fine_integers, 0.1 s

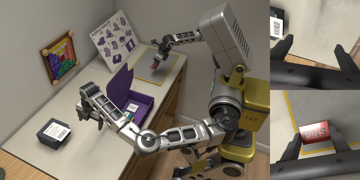R 466 -342 103, 34 -5 -94, -13 -99 0, 59. L 586 292 202, 14 -1 -99, -99 9 -14, 90. Base. Camera 178 819 1010, 25 -68 -69, -94 -34 0
46567,-34165,10334,30598,-2055,5483,5895,58605,29223,20197,-20517,22484,-1595,8971,0,0,0

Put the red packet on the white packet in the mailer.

46361,-27796,10797,30697,-1896,5442,5704,58603,29232,20196,-20518,22488,-1603,8971,3,12,3
